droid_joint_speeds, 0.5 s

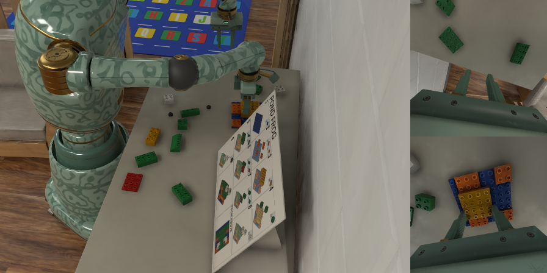R joints 104 -6 -110 54 -105 88 -154, 592 39 777, 0 0 -100, 12 -99 0, 57. L joints 103 59 -89 114 122 -108 5, 490 278 853, 1 -1 -100, -99 -11 0, 36. Torso joints 198. Base. Camera 633 -1115 1790, -11 69 -71, 99 16 0

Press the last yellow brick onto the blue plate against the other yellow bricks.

[0.01, 0.01, 0.00, 0.03, -0.01, -0.01, 0.02, 0.38, 0.00, -0.01, 0.00, 0.01, 0.00, 0.00, 0.02, 0.44, 0.001, 0.000, 0.000, 0.000]
